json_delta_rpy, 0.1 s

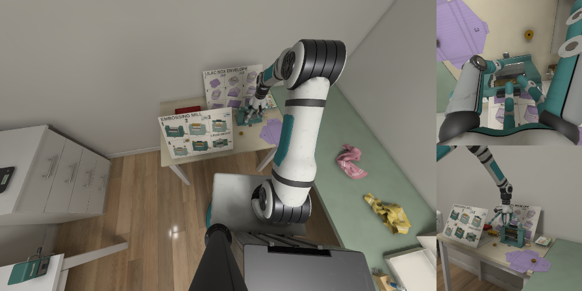R 618 -5 174, 0 0 -100, 77 64 0, 35, tips 0 -29 147, 113 -37 128, 14 19 146, -14 20 147, -110 -36 132. Base. Camera 6 191 921, 44 3 -90, 6 -100 0

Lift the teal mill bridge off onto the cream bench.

{"arm": {"position": {"x": 5.4, "y": 0.3, "z": 2.3}, "rotation": {"roll": 0.0, "pitch": 0.0, "yaw": -2.0}, "grip": 0.16, "thumb": {"thumb_x": 0.0, "thumb_y": 1.2, "thumb_z": 0.1}}}
